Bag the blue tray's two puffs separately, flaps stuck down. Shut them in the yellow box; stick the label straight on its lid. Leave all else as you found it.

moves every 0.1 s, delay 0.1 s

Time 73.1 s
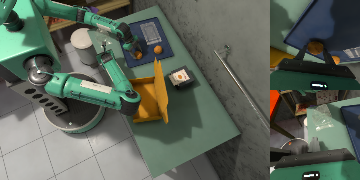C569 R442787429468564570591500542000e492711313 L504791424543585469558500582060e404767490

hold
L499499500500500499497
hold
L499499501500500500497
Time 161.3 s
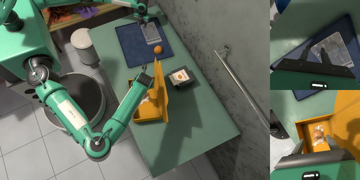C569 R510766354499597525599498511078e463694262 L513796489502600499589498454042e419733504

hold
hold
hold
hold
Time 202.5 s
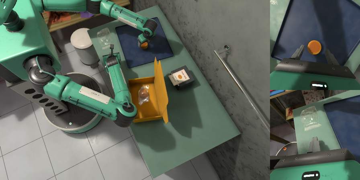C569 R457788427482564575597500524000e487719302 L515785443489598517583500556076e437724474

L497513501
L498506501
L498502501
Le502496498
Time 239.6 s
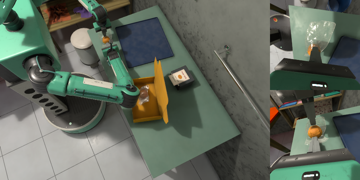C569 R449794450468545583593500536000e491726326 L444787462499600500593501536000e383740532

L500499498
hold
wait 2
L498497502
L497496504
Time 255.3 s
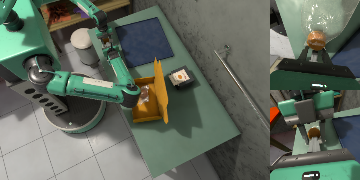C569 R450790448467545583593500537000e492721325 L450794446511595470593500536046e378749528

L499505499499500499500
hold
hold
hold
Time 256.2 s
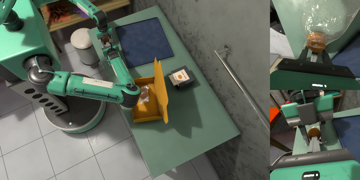C569 R449790449467546583593500537000e492721325 L450795446512593467593501536046e376750529

R497499506 L499502500495500498500
R496499506 L499502500495500498500
R497499506 L499502499496500499500
R497499505
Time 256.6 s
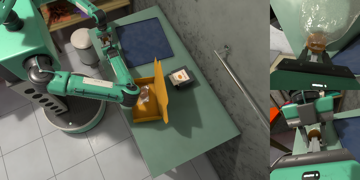C569 R448790451467546583593500537000e492723327 L449795446515590460593500536046e372750530

R498499504
L499503499500500500500
hold
hold
R500498497 L499503499499500500500
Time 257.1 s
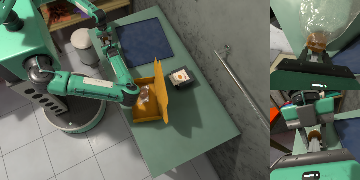C569 R448790453467545583593500537000e492725328 L450795446515590459593501536046e371750530

R502495493500500501500
R503493489499502504500 L499503499498500499500
R503492489497504507500 L499503499497500499500
R501494491496505509500 L499503499497500499500
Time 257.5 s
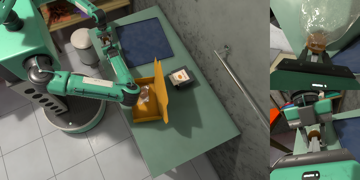C569 R449788449467545583594504535000e493720325 L449795446517589457593500536046e369751531

R501495495496506510500 L499503500497500499500
R500496497496506511500 L499503500497500499500
R499496498496506511500 L499503499497500499500
R499496499495507512500 L499503499497500499500
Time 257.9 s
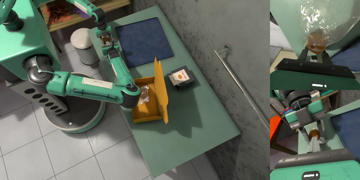C569 R450787447467545583594518528000e493718324 L450795446518586453593500536046e368751531

R498497498494508514510 L499503500497500499500
R498497498494508515506 L499503500498500499500
R499497499494508515506 L499503499498500499500
R499497500494509515500 L499503499497500499500
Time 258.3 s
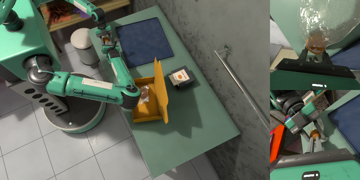C569 R450785447467546583591538515002e493718323 L449795447519584449593500536046e365751531

R498497500494509516500e499504497 L499502500497500499500
R498497499494509516500e498507495 L499503499498500499500
R499496501494509515504
R497498500494509515500 L499503500499500500500
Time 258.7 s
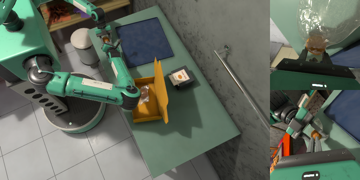C569 R450784447467545583581559500005e492719321 L450795447521581446593500536046e363752532

R497497500494509516500
R497497501494509516500
R498497503494509516503e498506500
R498498503494508515500 L499503499
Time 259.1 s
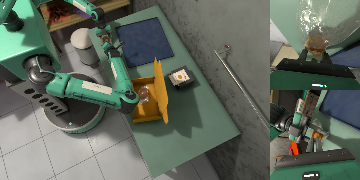C569 R449784447467546583562577482011e490726318 L449795447521580445593501536046e363752532

R498498503494508515500
R497498502494509515500
R498498502494509515503
R498498503495508513500
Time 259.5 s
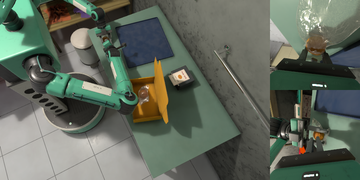C569 R449783449467546583543585470011e489729318 L449795447521580445593501536046e363752532

R498498504496506512500
R496499506496505510500
R496500508497505509500
R495501509498504506500
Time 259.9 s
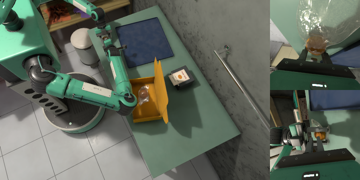C569 R448783451467546583522589460014e487734319 L449795447521581445593500536046e363752532

R496501507499502503500
R497500504
hold
hold
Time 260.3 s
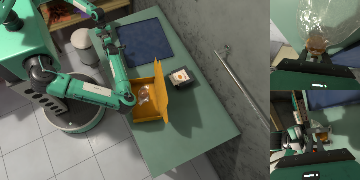C569 R447783453467545583517589458014e487736321 L449795447521581445593500536046e363752532

hold
hold
hold
R499499499
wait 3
R499501500
R499502501
R498504502
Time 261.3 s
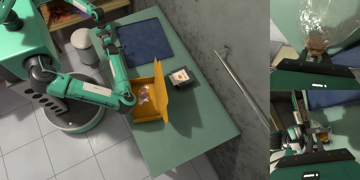C569 R447784453467545583517589458014e487736321 L449795447521581445593500536046e363752532

R498505502
R498505502
R498504503
R498503503
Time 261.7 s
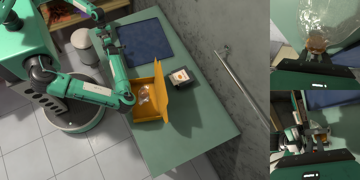C569 R447786455467545583517589458013e486737322 L449795447521581445593500536046e363752532

R498502502
hold
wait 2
R499500501
R498499502
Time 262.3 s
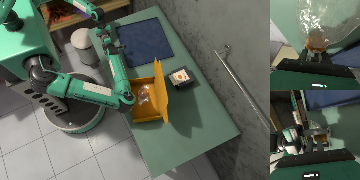C569 R447786455467545583517589458013e486738323 L449795447521581445593500536046e363751532

R498499503
R497499503
R497500503
R497499503
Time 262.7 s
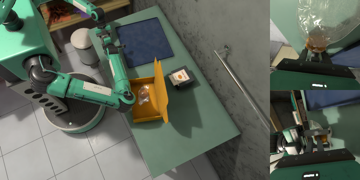C569 R446786456467545583517589458013e486739323 L449795447521581445593501536046e363751532

R498499503
R498499503
Re502498504
hold
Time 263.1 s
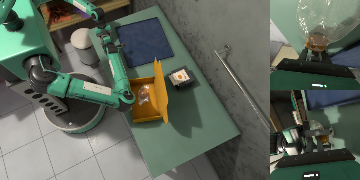C569 R446786457467545583517589458013e486740324 L449795447521581445593501536046e363751532

R499500500
hold
hold
R500498497
R501497494
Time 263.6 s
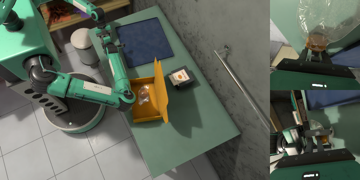C569 R446786458467545583517589458013e486739325 L449795447521581445593501536046e363752532

R503496490500499498500
R503495488501497496500
R504495486502495491500e506482492 L499501499502500501500
R504496485503493486500e507479492 L499499499503500501500
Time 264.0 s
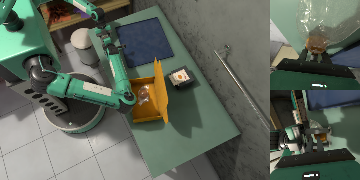C569 R447785453467546582522589459014e487736322 L449795447521581445593501536046e363752532

R504496486504491483500e507478494 L499495499504500501500
R503497487504490483500e506480496 L499491499504500501507
R502498490504489483500 L499486499
R501499492504490484503 L499484500501500501509
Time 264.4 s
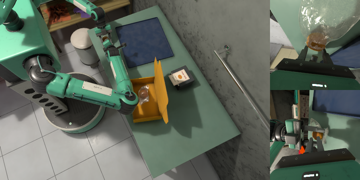C569 R450784447468550580550581470014e490726318 L449792446520584449593500536053e365750532

R500500495504491486500 L499482502
R499501496503492488500 L498483504
R500500497503492489500 L495486511499500499500
R500500497503492488500e505485506 L492488520498500499494
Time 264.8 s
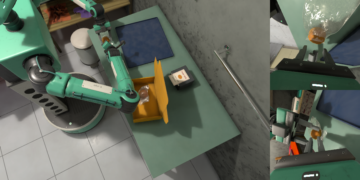C569 R450784445467552579568571482017e492721319 L449785449520584449593500536059e365747534

R499500497504492487500 L490490526497500499500
R498501497504491486504 L490492529497500499494
R500501496504490485500 L489495530
R500501497504489485500 L489497530499500500496
